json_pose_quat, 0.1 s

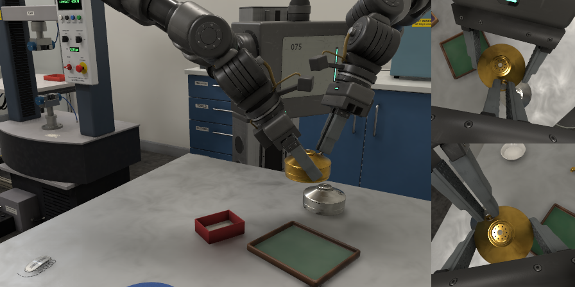R 501 -281 112, 25 56 -79, 91 -41 0, 84. L 501 -245 141, -1 -42 -91, -93 34 -15, 11. Base. Camera 1075 -723 374, -87 39 -30, 41 91 -1
{"right": {"position": [0.501, -0.281, 0.112], "rotation": [0.177, -0.793, -0.514, -0.273], "gripper": 0.084}, "left": {"position": [0.501, -0.245, 0.141], "rotation": [0.124, 0.548, -0.808, 0.178], "gripper": 0.011}, "base": [0.000, 0.000, 0.000]}

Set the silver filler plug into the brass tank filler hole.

{"right": {"rotation": [0.177, -0.794, -0.513, -0.274], "gripper": 0.074}, "left": {"position": [0.500, -0.245, 0.141], "rotation": [0.073, 0.316, -0.924, 0.205], "gripper": 0.000}}
